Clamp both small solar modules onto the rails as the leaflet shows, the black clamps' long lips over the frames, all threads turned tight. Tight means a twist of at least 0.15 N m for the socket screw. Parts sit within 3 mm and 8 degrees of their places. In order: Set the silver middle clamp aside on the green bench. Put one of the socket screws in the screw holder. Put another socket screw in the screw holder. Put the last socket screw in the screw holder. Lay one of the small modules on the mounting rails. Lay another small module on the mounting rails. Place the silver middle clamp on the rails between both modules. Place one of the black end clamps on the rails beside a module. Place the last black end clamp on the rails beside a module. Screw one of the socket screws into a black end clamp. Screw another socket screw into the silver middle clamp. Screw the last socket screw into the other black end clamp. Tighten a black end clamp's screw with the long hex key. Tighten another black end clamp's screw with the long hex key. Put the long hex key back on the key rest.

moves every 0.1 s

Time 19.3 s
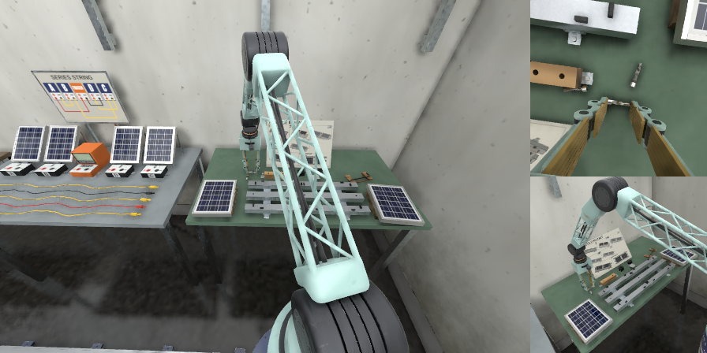C540 R482688491500600500400500502047e502523407

hold
R500501500500500500511
hold
hold
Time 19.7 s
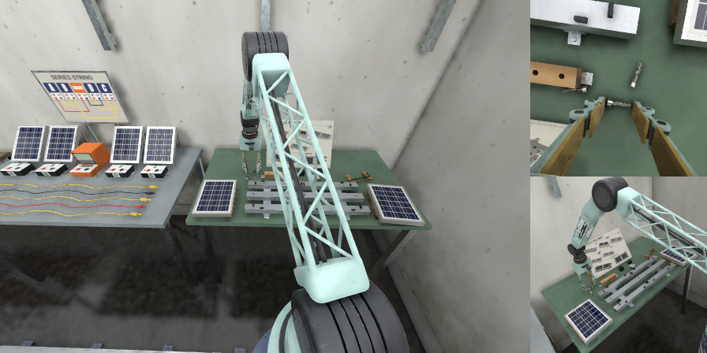C540 R482688491500600500400500502058e502523407

hold
R501499500
R501492500499502501500
R501483500498507503465
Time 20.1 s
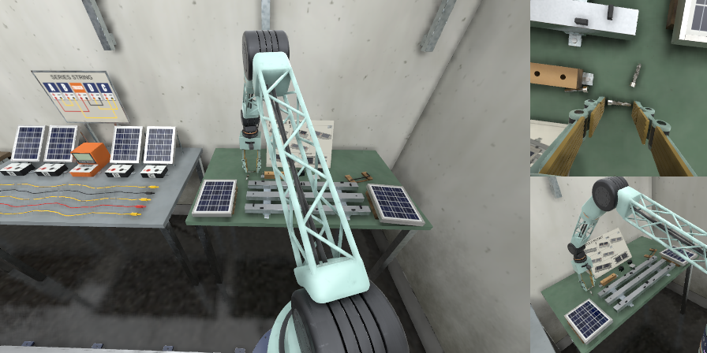C540 R482686491499600499400499505058e503522407

R504480500496516507500
R508484499493524512500
R511490498491529515500
R512492498489531517500
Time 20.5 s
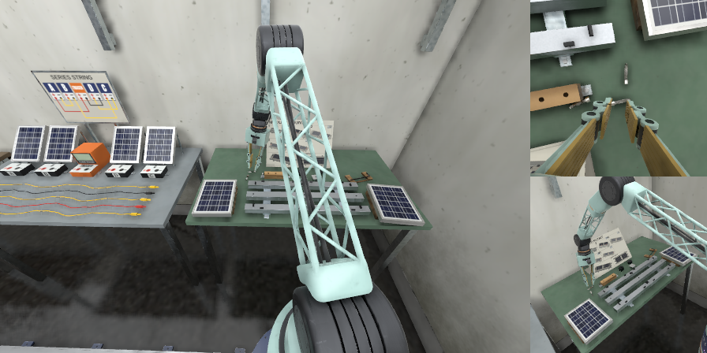C540 R485680490482598493410486540024e512519408

R513494498488531518500
R514497499487530518500
R513498498486530518500
R513500498486530519500
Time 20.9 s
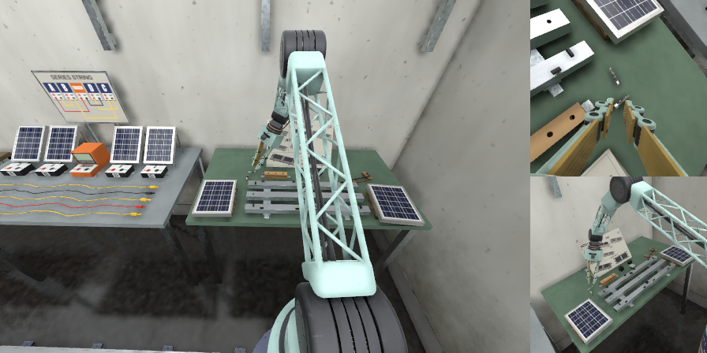C540 R491678490456589490441479578023e529522411

R512502498485529519500
R512503498484529519500
R510505498484528520500
R508507498484527520500
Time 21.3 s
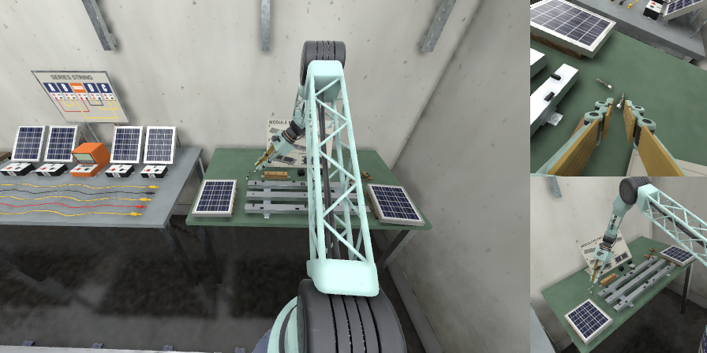C540 R495680489431573496483489598023e545528414

R504508500487522517500
R501508500490515512500
R499505499494508507500
hold
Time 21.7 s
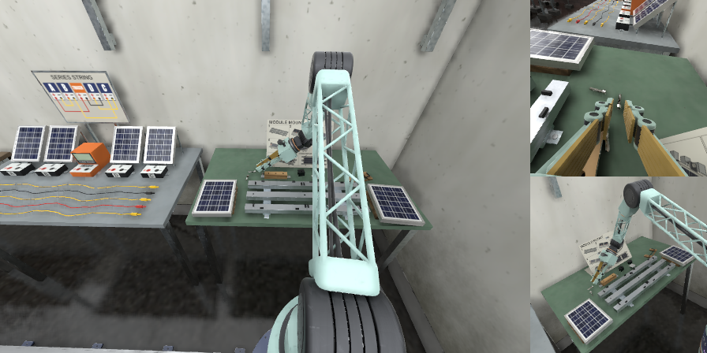C540 R496682488421562502503500600023e553535416

hold
R500500500
R499501500
R494506500500502500500
R489511501500503500500
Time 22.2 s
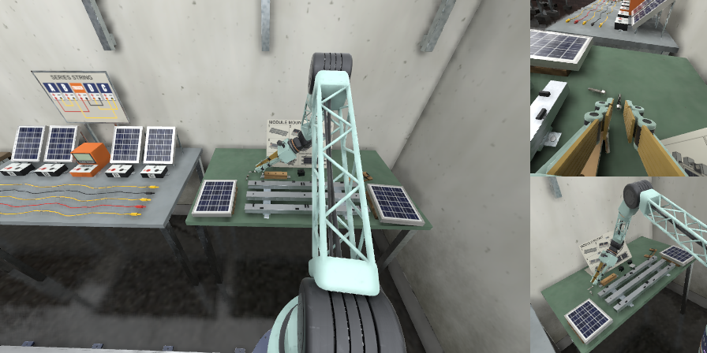C540 R494684489421561503504501600023e553536417

R485513501
R486512501
R489508500501501500500
R493505500
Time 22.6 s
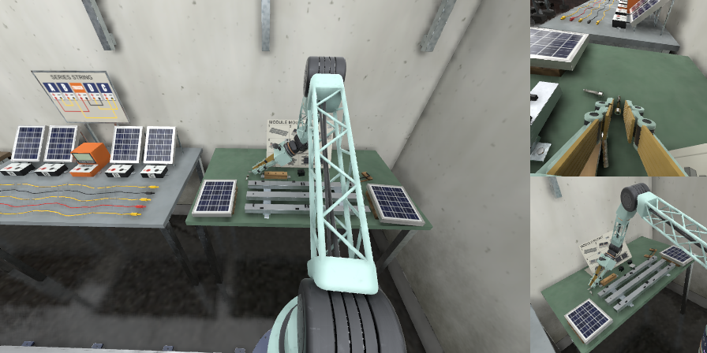C540 R489688489421561505506500600023e550539418

hold
hold
R499503500500500499490
R498503500500500500490
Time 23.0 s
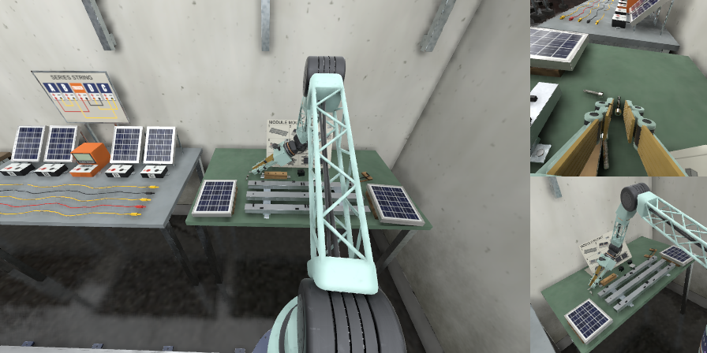C540 R489688489421562505506500600023e549538418

R498503500500500500490
R499503501500500500488
hold
hold
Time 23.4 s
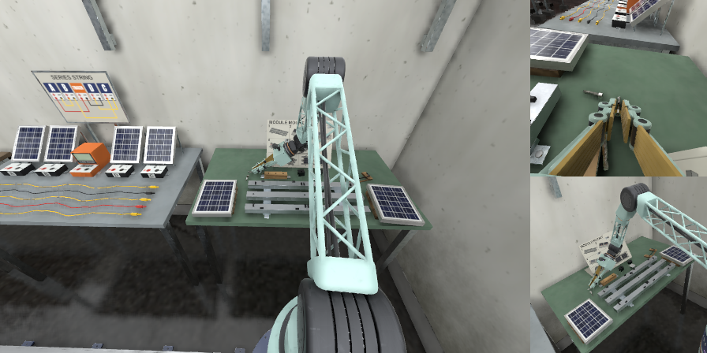C540 R489688489421561504506500600012e549539419

R500502500500500500495
R500502500500500500504
hold
hold
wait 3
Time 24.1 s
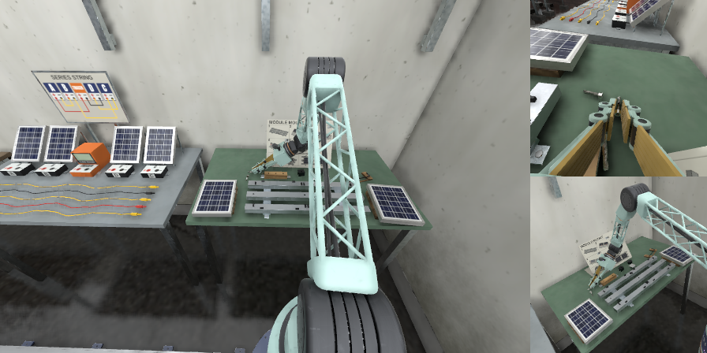C540 R489688489421561504506500600012e549539419

R500494499499499497500
R501486498497496494500
R504481496493493486500
R508482495489490479500
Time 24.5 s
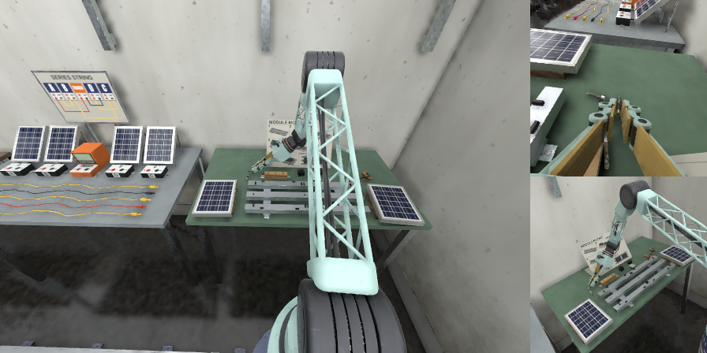C540 R489683488426567498501504600012e546533416

R510484493489490473500
R511485493491492470500
R511485491493494468500
R512485492495496465500
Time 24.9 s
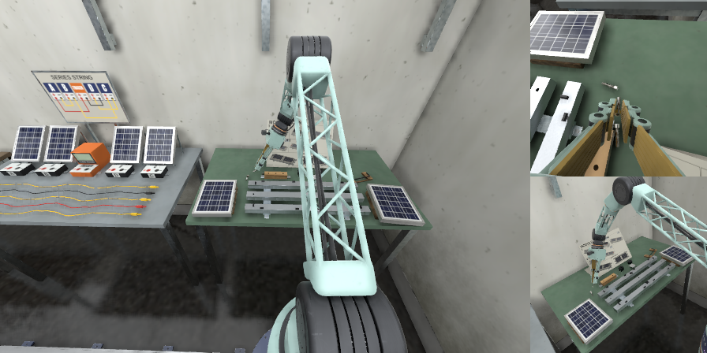C540 R494677485457588481495519598012e532524412

R513486491497497463500
R513486492501498462500
R513487492504498462500
R512488493506498463500
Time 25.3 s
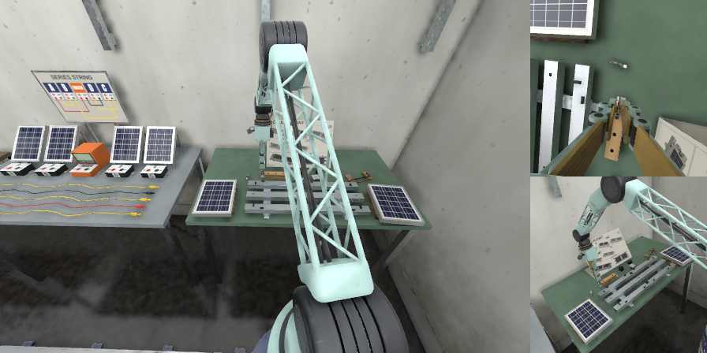C540 R499671481504598480503520598012e512516406

R511490494509497464500
R509495495511496465500
R507499496512495470500
R503506499508496480500
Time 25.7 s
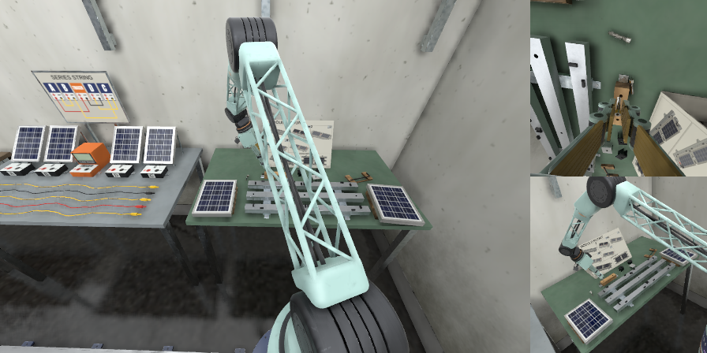C540 R504669479547588495505504600012e492515400

R501509499504498490500
R500507500
R500502500500500500500
hold
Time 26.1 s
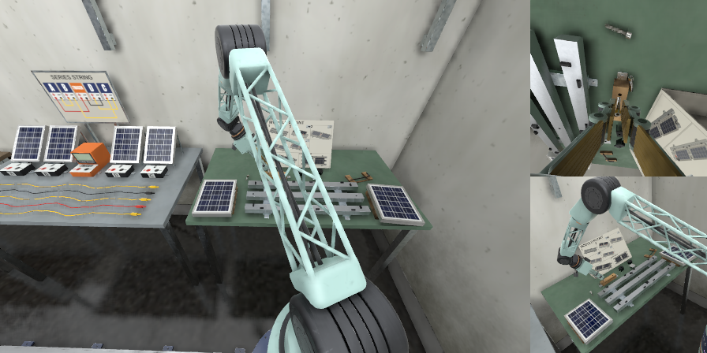C540 R504672478555583498503500600012e486519400

hold
hold
R500501500
R500503500
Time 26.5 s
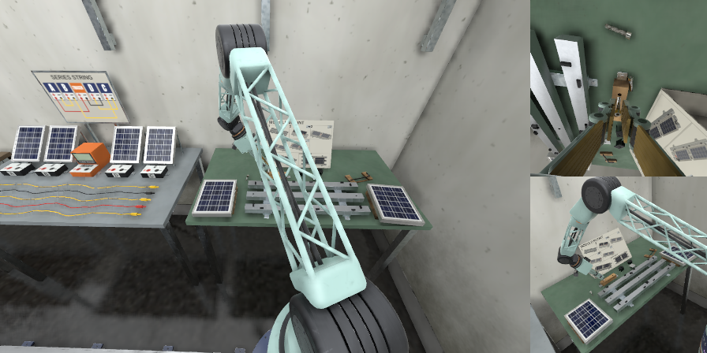C540 R504672478555584498503500600012e487519400

R500504501
R500505501
R500505501
R500505500
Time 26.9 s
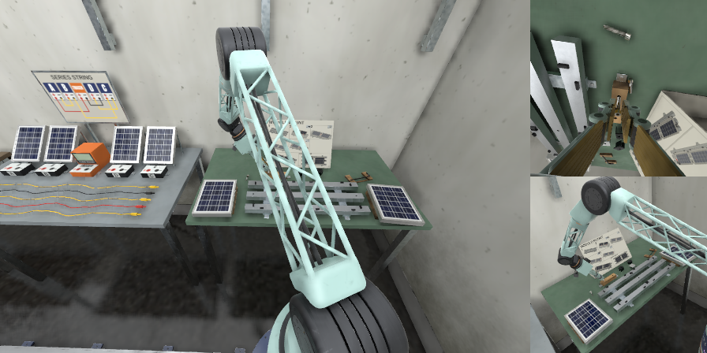C540 R504674479555584498503500600012e486520401

R500505500
R500504499
R500503500
hold
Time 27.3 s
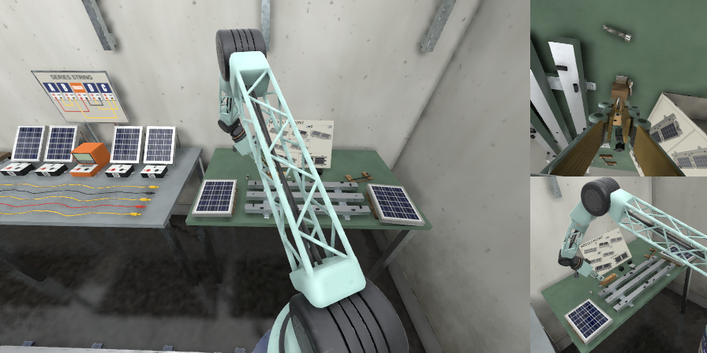C540 R504675479555584498503500600012e486521402

hold
hold
R500501500
R500503500
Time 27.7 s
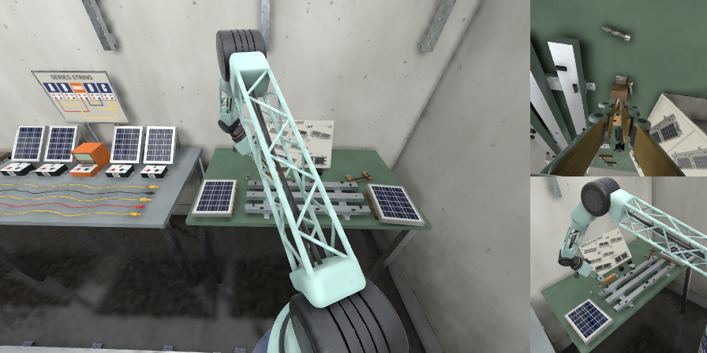C540 R504676479555584498503500600012e486521402

R500506500
R500507500
R500506500
R500504500500500500512
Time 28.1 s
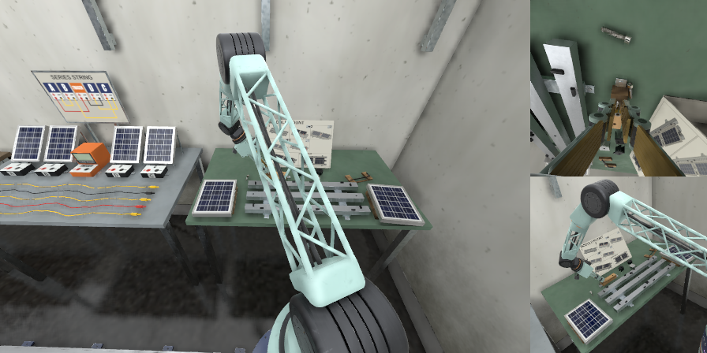C540 R504678479555584498503500600012e486523403

hold
hold
hold
R499499500
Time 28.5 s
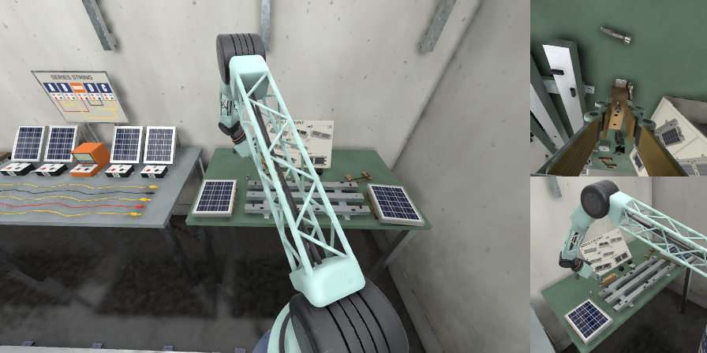C540 R504679479555584498503500600024e486523403

R497494500
R494489500499498501540
R493486501495493504540
R495488501491488506540
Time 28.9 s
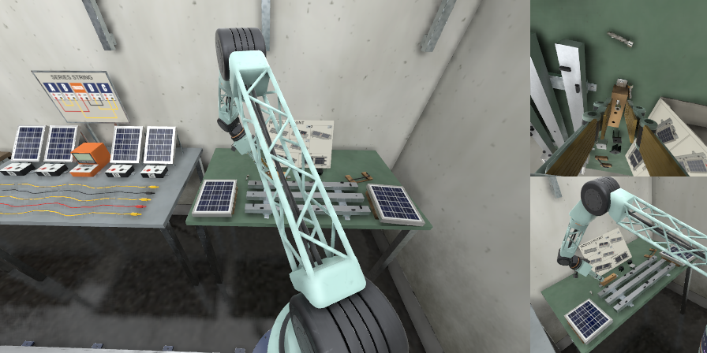C540 R501674479552585498496505600034e486520401

R499493503487482509540
R501497504485477512528
R502499506486474513500
R502499506487474513500
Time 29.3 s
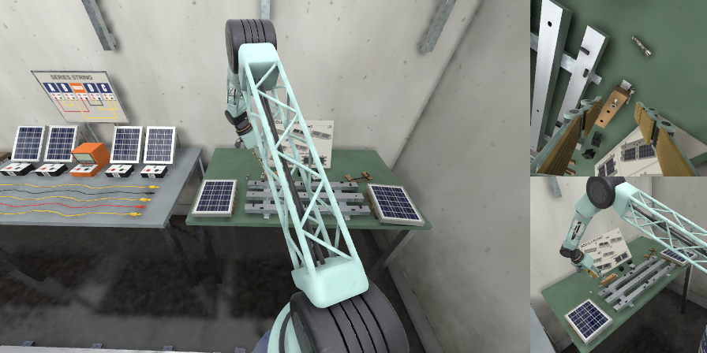C540 R501673481539592496461521590069e493516401

R502500506489474513500
R502500506491473513500
R502499505492472513500
R502499506493472513500
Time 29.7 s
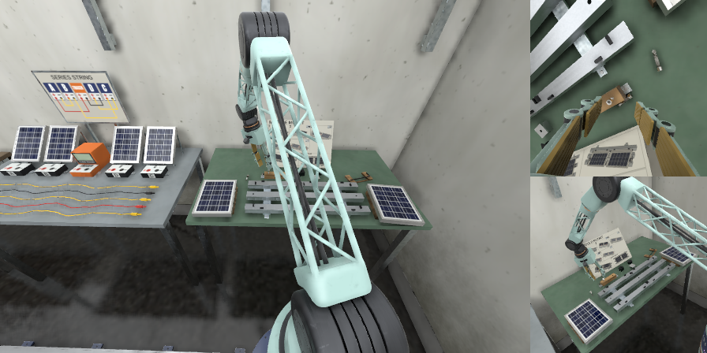C540 R502672483525597496425522563069e502512401

R503501507495472512500
R502501506496472512500
R502500506497471511500
R502501505499471511500
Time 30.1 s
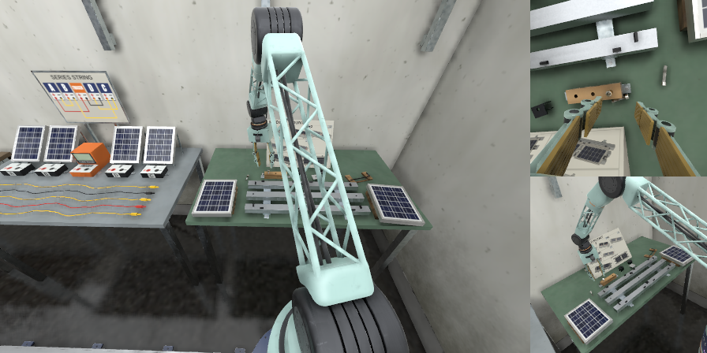C540 R503673486511599497404511525069e509510401

R502501504500471510500
R501501504501476508500
R500501503501482506500
R500501500501490504500
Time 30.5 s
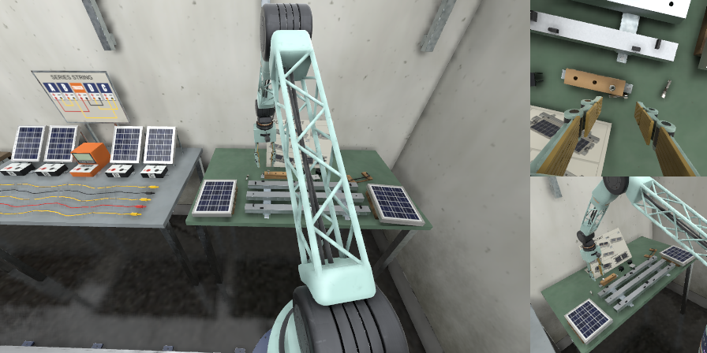C540 R503673487501600500400501493069e515509401

R500501500
hold
hold
R501508500500499500488
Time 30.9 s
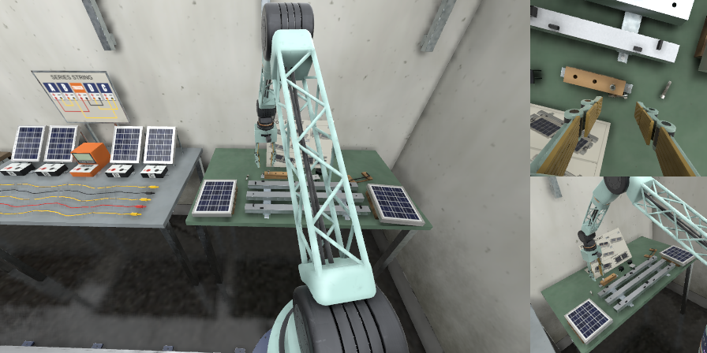C540 R503674487500600500400500492069e516509401

R502516500500498500500
R501523500
R501523500500499500500
R500523500
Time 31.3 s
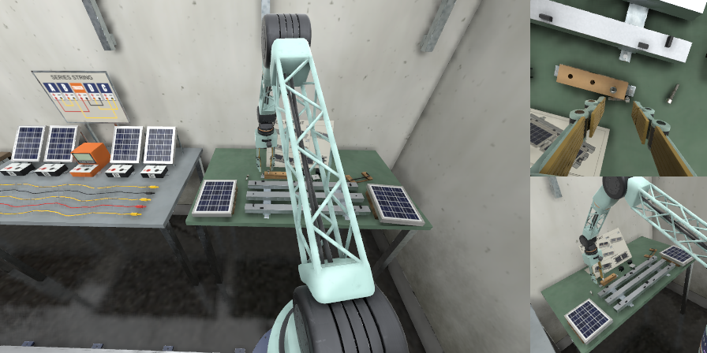C540 R504683487500600500401500490057e516514405

R500522500
R500514500
R500508500
hold
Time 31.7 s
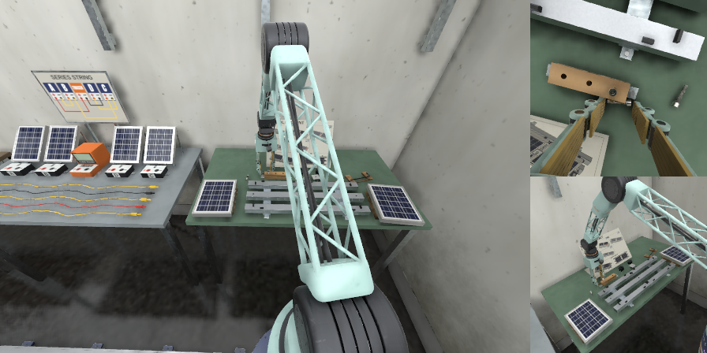C540 R504688487500600500401500490057e515518407

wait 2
R500501500500500500490
R500501500500500500490
R500501500500500500490
hold
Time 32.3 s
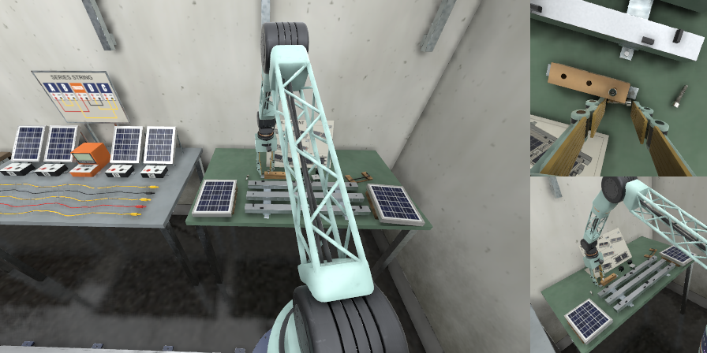C540 R504688487500600500401500490048e515518407

R500501500500500500460
R500501500500500500490
R500501500500500500490
R500501500500500500490
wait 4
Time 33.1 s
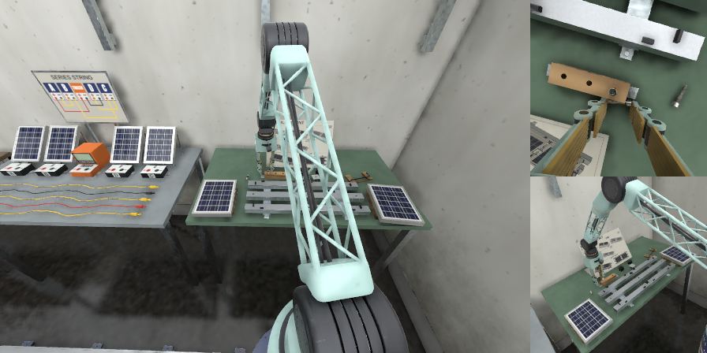C540 R504688487500600500401500490047e515518407

R500495500
R500487500
R499476501
R496473504
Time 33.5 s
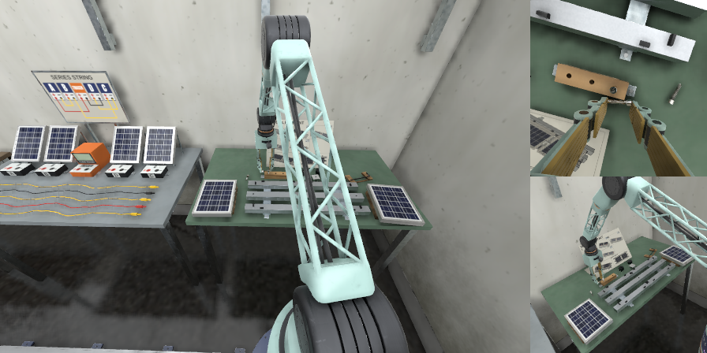C540 R504682488500600501401500490047e516514405

R489487515
R483506523
R484523521
R490525512
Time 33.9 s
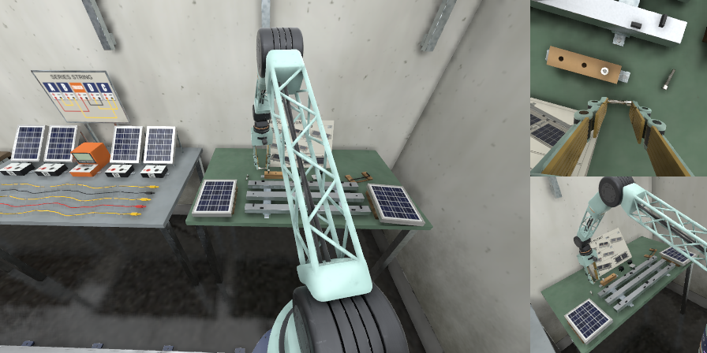C540 R498684495501600498401500490047e512521408

R497519506
R500511501
R501503499
R500501500
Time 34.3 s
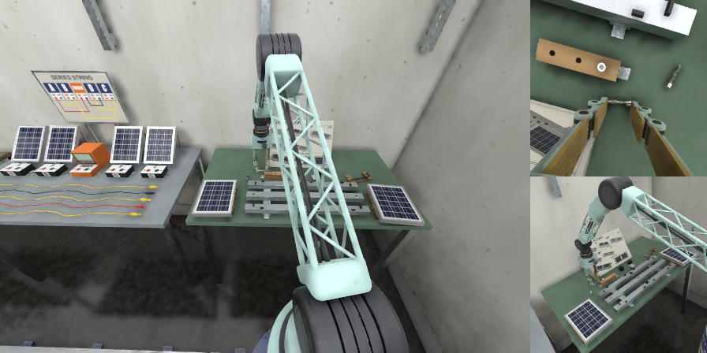C540 R498688496500600500401500490047e512524410

hold
hold
R500501500500500500511
hold
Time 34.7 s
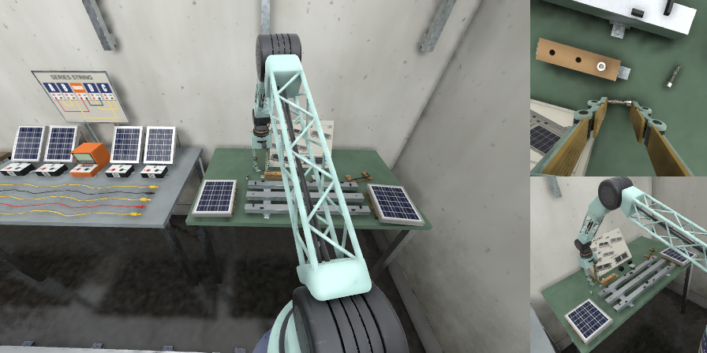C540 R497688496500600500401500490053e512524410

hold
hold
R500500500
R500493500500497499500
R499487500499493497465
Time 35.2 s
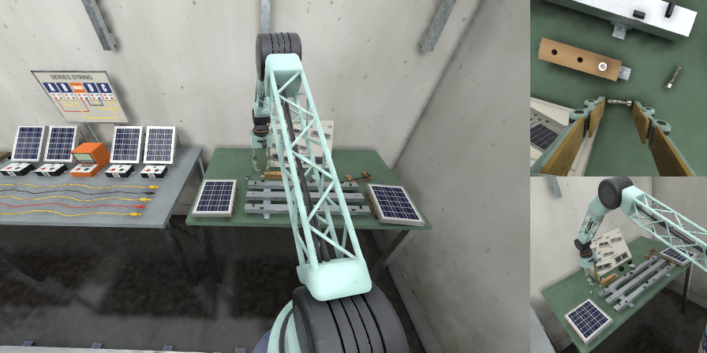C540 R498687496501600500401501487058e512523410

R496486499497484493500
R493491498495475489500
R490496497493469486500
R489497496492467484500
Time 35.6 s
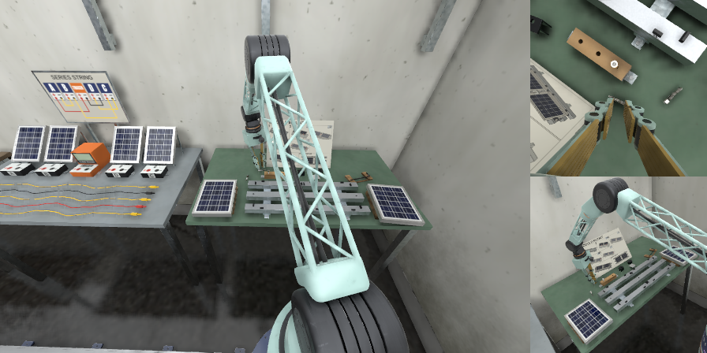C540 R495682495516599496414512451023e504525409

R488499496491467483500
R487499496491468482500
R487498497490469481500
R487499496489470480500
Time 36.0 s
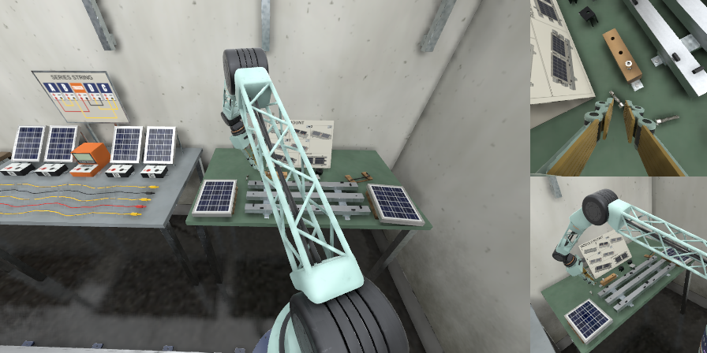C540 R489682494541591495449519416023e488532409

R488501496488471479500
R488500496488471478500
R489501497487472477500
R491501497487474476500
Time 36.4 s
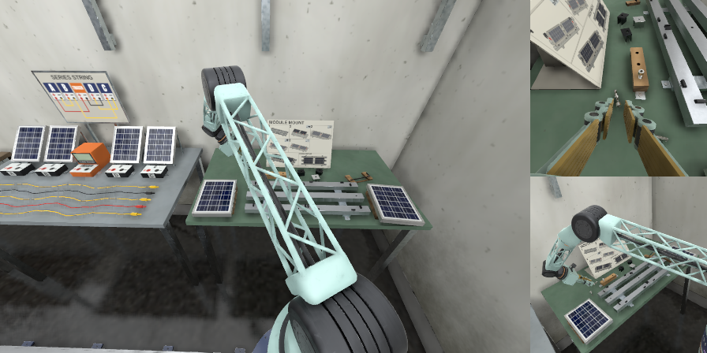C540 R485681492566575502492510401023e471543407

R495502498489480479500
R498502498492486484500
R500502499496492491500
R500501500
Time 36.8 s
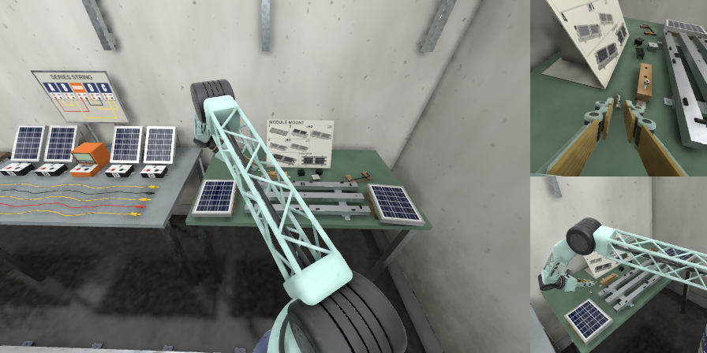C540 R484682492578562508511500401023e461553405

hold
hold
hold
hold
R506505499500496500500
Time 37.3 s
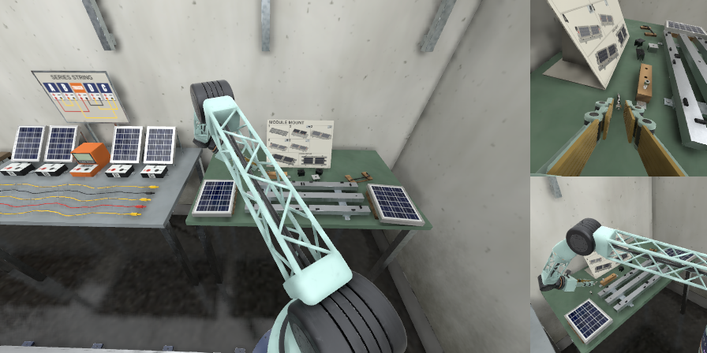C540 R484682492578562508511500401023e461553405

R511510498500492500500
R515512499500493500500
R514511501
R511509502
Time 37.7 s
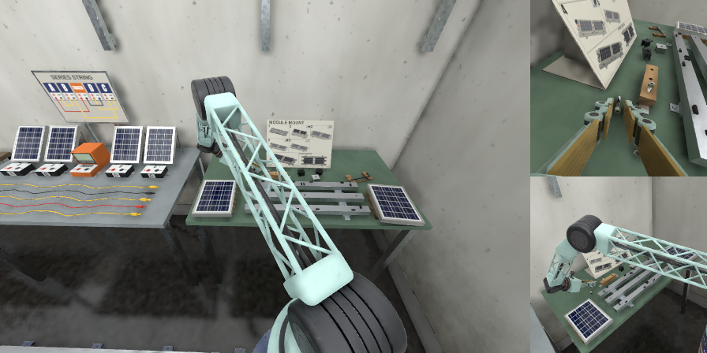C540 R489687491577561515519500402023e463551405

R507505502
R503502501
hold
R502502501500500500490
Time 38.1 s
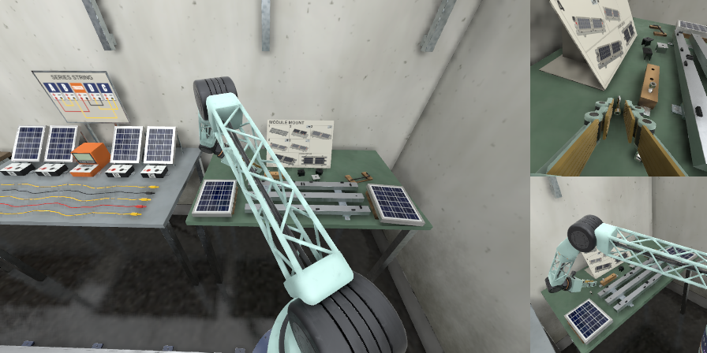C540 R491688492577562515519500402023e464551406

R502502501500500500490
R502502501500500500490
R502502500500500500491
hold
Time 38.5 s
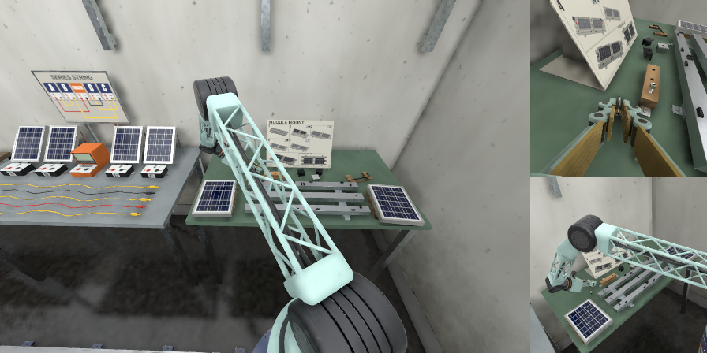C540 R491688492577562515519500402012e464551406

hold
R501502500500500500496
hold
hold
R501491500498502502500
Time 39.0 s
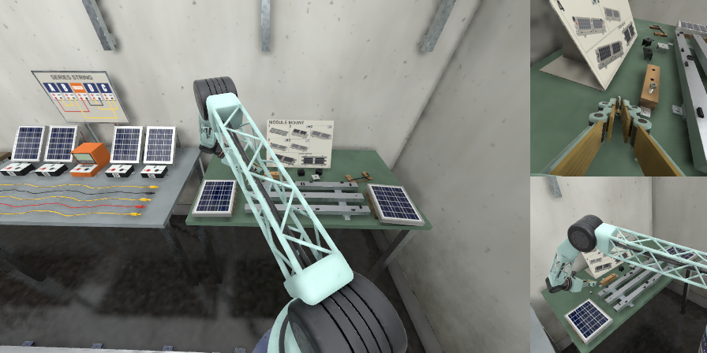C540 R491688492577562515519500402012e464551406

R504481499495503506500
R512471496490506515500
R521470493486508525500
R528472490483509532500
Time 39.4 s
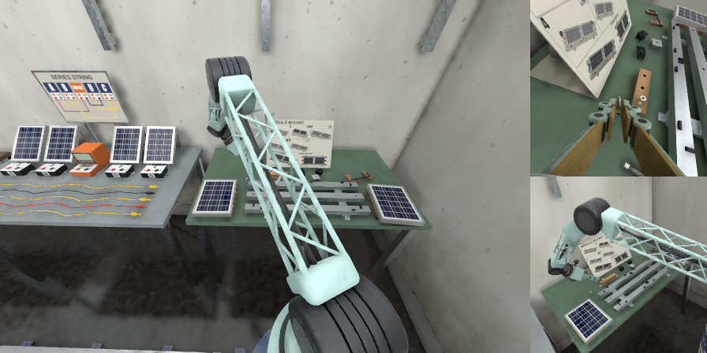C540 R497677490562579500513489401012e476537406

R532475489484509535500
R534480489487508534500
R534482489491507533500
R534485490494507533500
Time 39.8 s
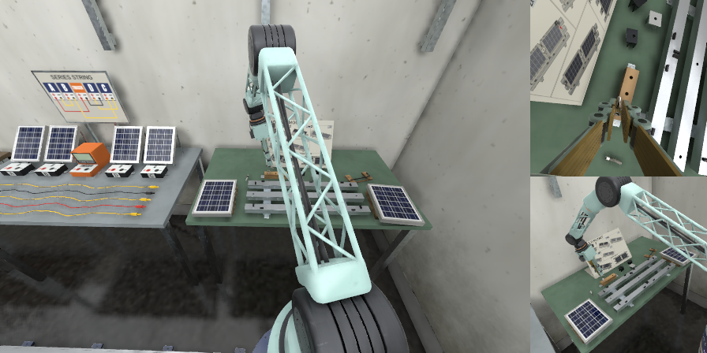C540 R511669485520596482511479403012e507519406

R534487490497507533500
R534490490500507532500
R535491490503508531500
R535494490506509530500
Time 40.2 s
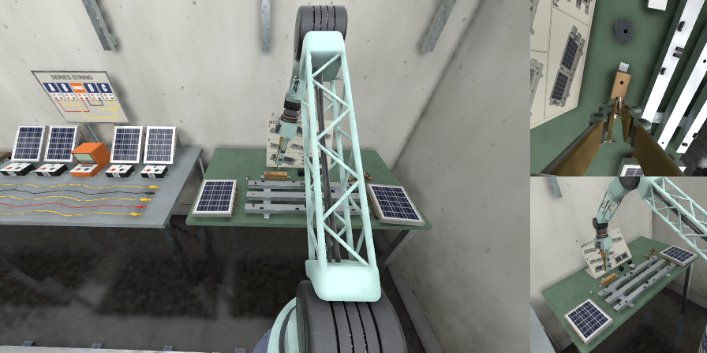C540 R525665480476596484509486401012e537509403

R532502491508511528500
R528511492510512526500
R520516495508509519500
R511517498505505510500
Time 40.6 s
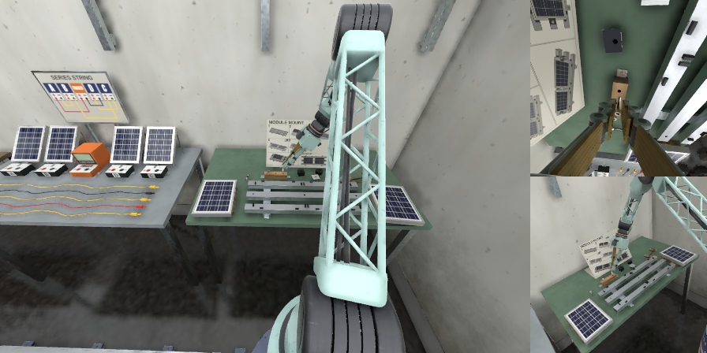C540 R535669478446584501498499400012e562509400

R502513500502502503500
R500506500
hold
hold
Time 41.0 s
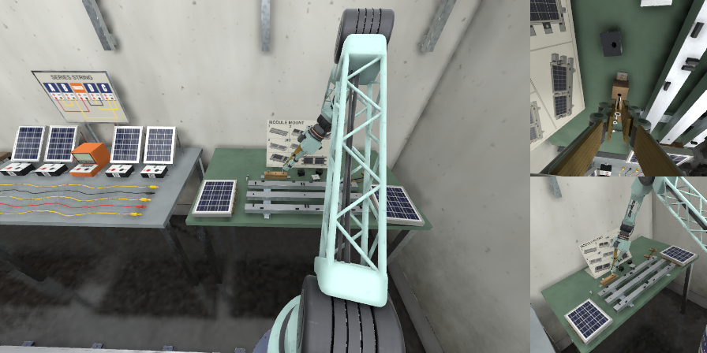C540 R535672477445584502497500400012e565511401

hold
hold
R500501501
R500503501
R500505500
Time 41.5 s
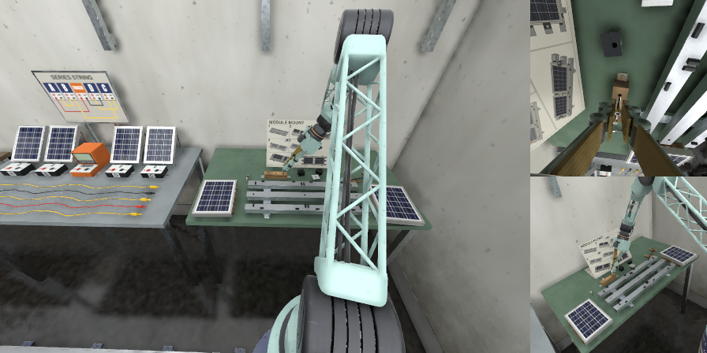C540 R535672478446584502497500400012e565511401

R500505500
R501505500
R501505500
R500505500
